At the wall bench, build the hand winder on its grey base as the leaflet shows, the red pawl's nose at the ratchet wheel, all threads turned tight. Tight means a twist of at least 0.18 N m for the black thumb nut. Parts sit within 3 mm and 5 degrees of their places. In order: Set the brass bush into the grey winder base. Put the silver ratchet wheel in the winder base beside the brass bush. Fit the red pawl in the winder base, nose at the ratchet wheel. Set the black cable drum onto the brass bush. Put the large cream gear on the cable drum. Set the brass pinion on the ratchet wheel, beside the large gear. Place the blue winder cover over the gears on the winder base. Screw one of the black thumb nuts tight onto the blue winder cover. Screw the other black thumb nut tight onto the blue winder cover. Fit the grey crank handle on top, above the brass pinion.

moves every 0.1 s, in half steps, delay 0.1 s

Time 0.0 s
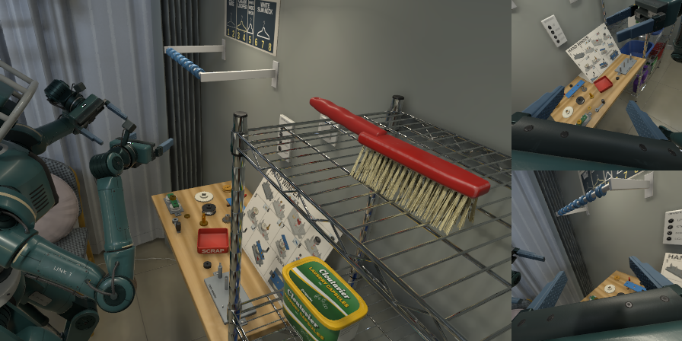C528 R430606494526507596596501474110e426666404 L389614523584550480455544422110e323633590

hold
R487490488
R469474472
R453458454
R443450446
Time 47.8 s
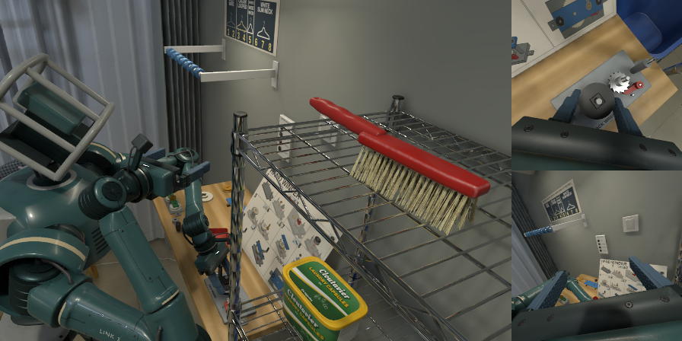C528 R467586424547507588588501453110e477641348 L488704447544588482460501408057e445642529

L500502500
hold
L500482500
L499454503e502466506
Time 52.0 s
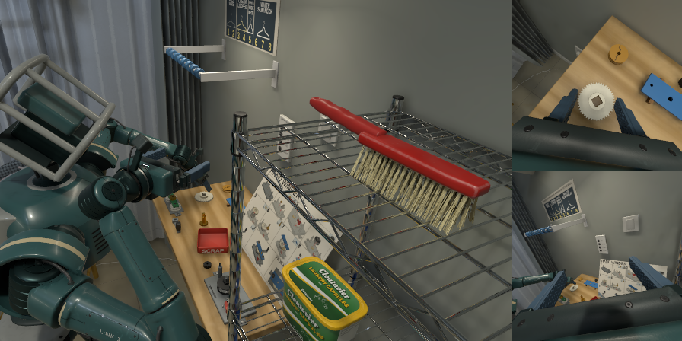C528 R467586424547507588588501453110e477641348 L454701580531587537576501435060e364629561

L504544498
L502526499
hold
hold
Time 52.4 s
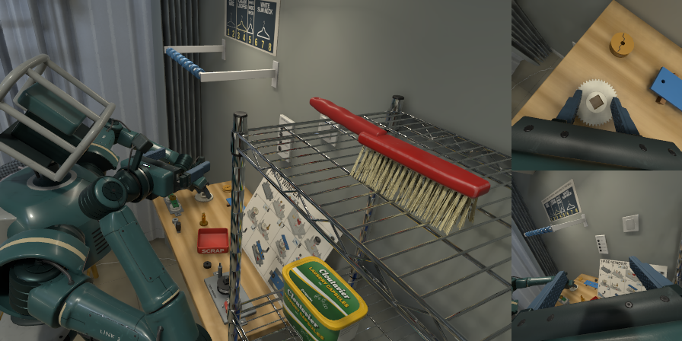C528 R467586425547507588588501453110e477641348 L455709580531587537575501434051e368630562

L500500500500500500460
L500500500500500500460
L500500500500500500460
L500500500500500500461
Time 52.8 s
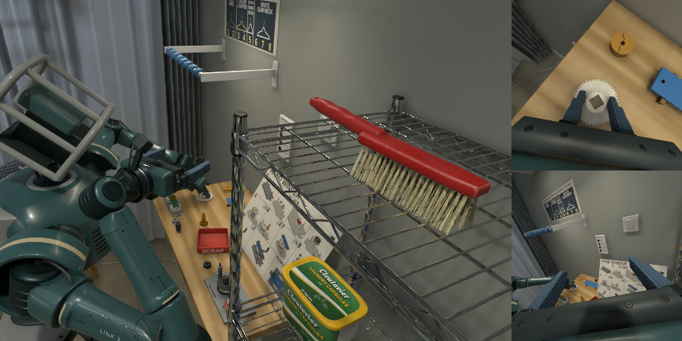C528 R467586424547507588588501453110e477641348 L455709580531587537575501434036e368630562

hold
hold
L500496500
L500476500
L500454500
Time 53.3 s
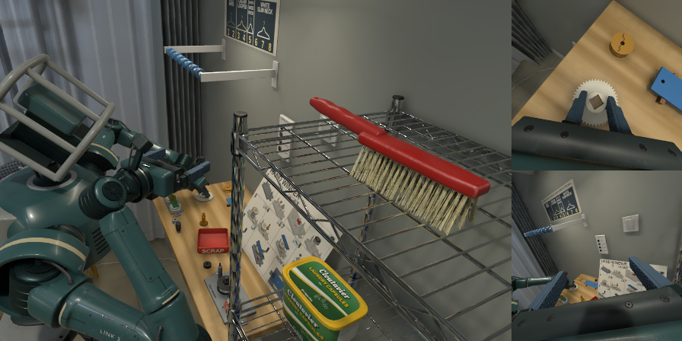C528 R467586425547507588588501453110e477641348 L455707580531587537575501434035e367630562

L499448498
L499454498
L500472500
hold
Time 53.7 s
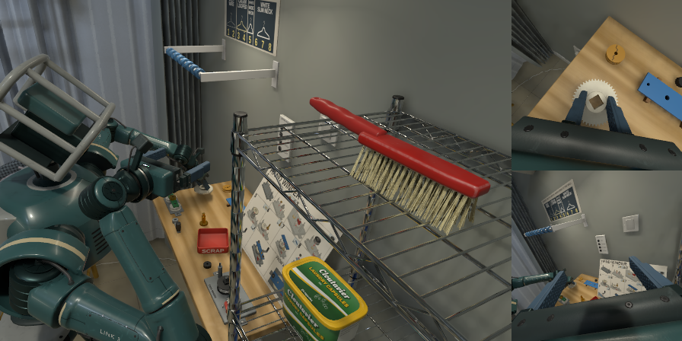C528 R467586424547507588588501453110e477641348 L455697580531587537575501434035e364629561

L500500500
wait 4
L498502501
hold
hold
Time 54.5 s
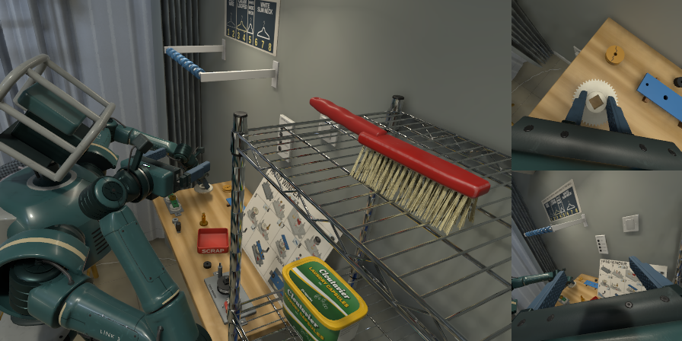C528 R467586424547507588588501453110e477641348 L455698580531587537575501434035e364629561

hold
L509494470500508500500
L520490438500516500500
L526486416500520500500
L528484404500524500500
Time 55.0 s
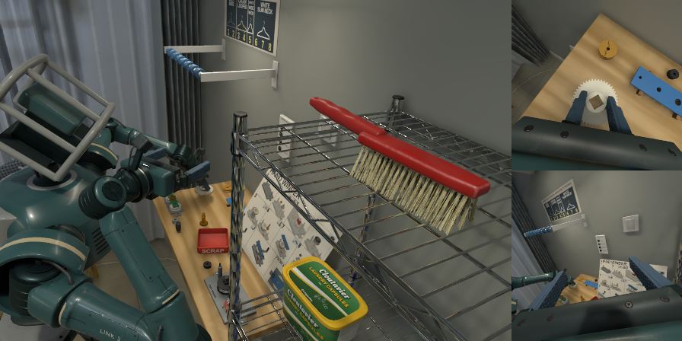C528 R467586424547507588588501453110e477641348 L457696571534587535570501429035e366629561

L528482400500526500500
L529482397498524501500
L530486399498524501500
L530488399499526498500
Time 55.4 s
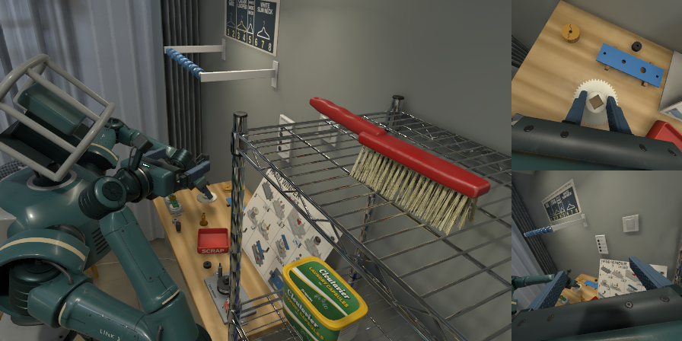C528 R467586424547507588588501453110e477641348 L462693552539587529558501418035e371630562

L529490397499526498500
L528492395500526500500e568508502
L528494395501526502500e577506499
L529492397500526500500
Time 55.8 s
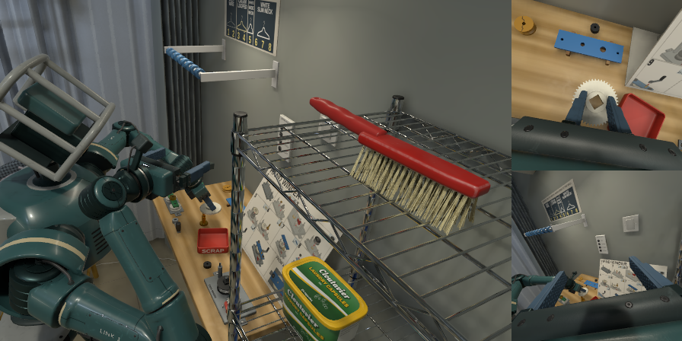C528 R467586425547507588588501453110e477641348 L469690526545587520538501408035e388633563

L529494397498526501500
L529492397498524501500
L527492396500524500500
L527492396500526500500e590504467
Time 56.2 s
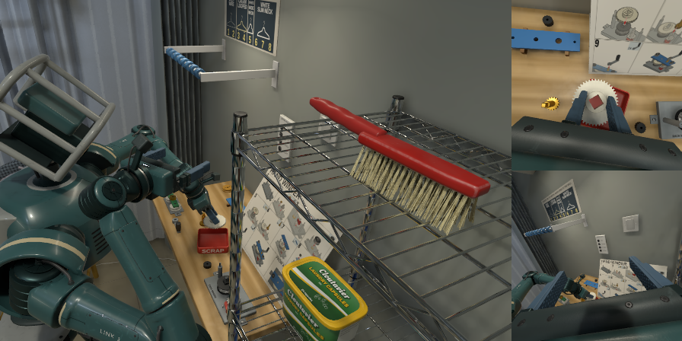C528 R467586425547507588588501453110e477641348 L475688504547587511520501402035e407636559

L528494395498526501500e590500461
L529492397498526501500
L525492399500526500500
L527492398499526498500
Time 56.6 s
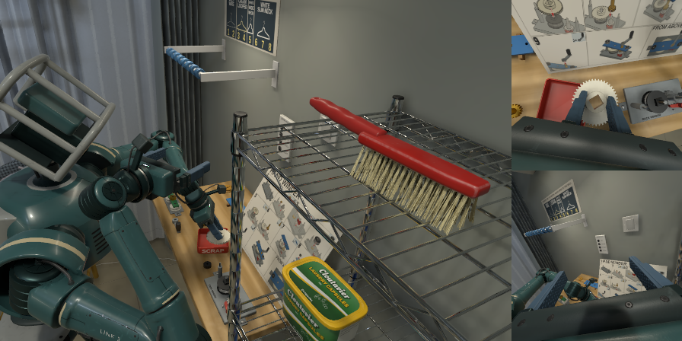C528 R467586424547507588588501453110e477641348 L480687484548588502503501400035e422636552

L527494396499526498500
L527498396500524500500e569502437
L526508401500524500500e561504434
L523520408500524500500e550508438
